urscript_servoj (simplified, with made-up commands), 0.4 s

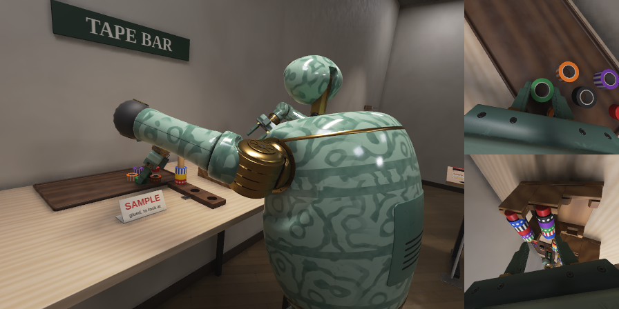R joints 102 53 -63 72 -94 94 59, 664 -285 156, 30 67 -68, -83 -17 -53, 52. L joints 125 35 -115 91 -137 103 78, 647 284 27, 29 42 -86, 81 -58 -1, 40. Torso joints 169. Base. Camera -224 604 345, 74 -63 -22, -63 -77 8
right: servoj([1.7817, 0.9242, -1.0950, 1.2644, -1.6458, 1.6387, 1.0378])
right: rq_move(134)
left: servoj([2.1735, 0.6049, -2.0116, 1.5811, -2.3835, 1.7939, 1.3643])
left: rq_move(162)
set_torso([0.169])
set_base([0.000, 0.000, 0.0000])

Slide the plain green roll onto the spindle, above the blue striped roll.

left: servoj([2.3444, 0.5670, -1.9887, 1.6314, -2.3115, 1.9545, 1.2904])
left: rq_move(171)
set_base([0.000, 0.000, -0.0001])
